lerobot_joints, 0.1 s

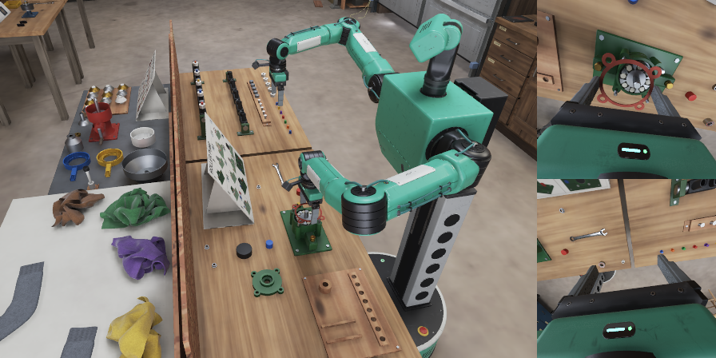R joints 1 102 4 115 103 -89 25, 436 -505 293, 0 0 -100, 0 -100 0, 110. L joints 95 24 -109 117 -93 73 -84, 451 41 126, 0 1 -100, 7 -100 -1, 95. Torso joints 698. Base. Camera 818 1016 1083, -17 -76 -62, -98 22 1
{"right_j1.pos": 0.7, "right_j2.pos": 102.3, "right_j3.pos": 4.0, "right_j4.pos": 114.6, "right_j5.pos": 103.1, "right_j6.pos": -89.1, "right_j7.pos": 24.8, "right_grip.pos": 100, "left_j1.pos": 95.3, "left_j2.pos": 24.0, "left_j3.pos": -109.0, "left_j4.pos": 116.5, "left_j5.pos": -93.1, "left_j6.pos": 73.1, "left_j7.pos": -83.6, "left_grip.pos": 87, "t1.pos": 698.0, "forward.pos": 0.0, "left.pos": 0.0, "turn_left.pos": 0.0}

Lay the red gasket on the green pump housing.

{"right_j1.pos": 0.7, "right_j2.pos": 102.4, "right_j3.pos": 4.1, "right_j4.pos": 114.8, "right_j5.pos": 103.2, "right_j6.pos": -89.1, "right_j7.pos": 25.0, "right_grip.pos": 100, "left_j1.pos": 94.1, "left_j2.pos": 20.8, "left_j3.pos": -108.6, "left_j4.pos": 114.7, "left_j5.pos": -93.8, "left_j6.pos": 72.8, "left_j7.pos": -82.1, "left_grip.pos": 78, "t1.pos": 698.1, "forward.pos": 0.0, "left.pos": 0.0, "turn_left.pos": 0.0}
